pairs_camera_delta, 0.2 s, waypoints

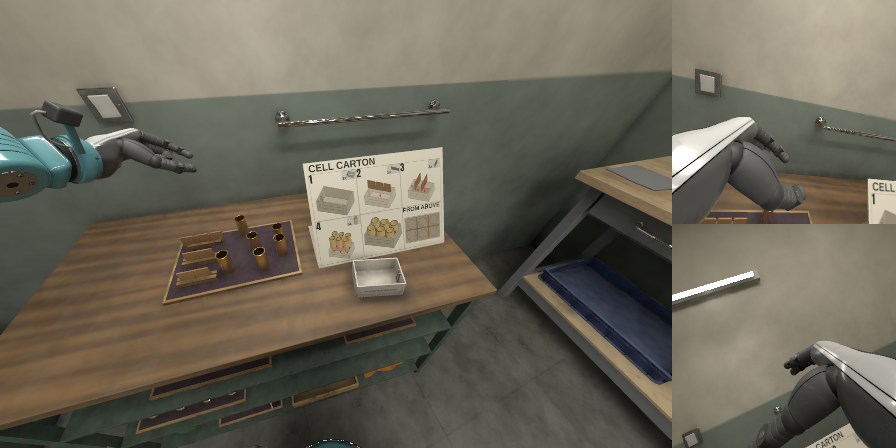R 47 -216 168, -84 -12 52, 37 -83 41, 96, tips 15 -12 123, 21 106 124, 4 106 125. L -298 -127 445, 70 11 71, 48 66 -58, 23, tips 15 -19 124, 16 -71 125, 6 -43 74. Base. Camera 544, 0 -74 -67

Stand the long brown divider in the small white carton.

R: position x=+0 y=+0 z=+0 | L: position x=-25 y=+26 z=+40 rotation rx=-2.5 ry=-0.9 rz=+2.5 grip=-10 thumb thumb_x=+0 thumb_y=-9 thumb_z=+0 index index_x=+0 index_y=+5 index_z=+0 middle middle_x=+0 middle_y=+0 middle_z=+0 | base forward=+0 left=+0 turn_left=+0.0
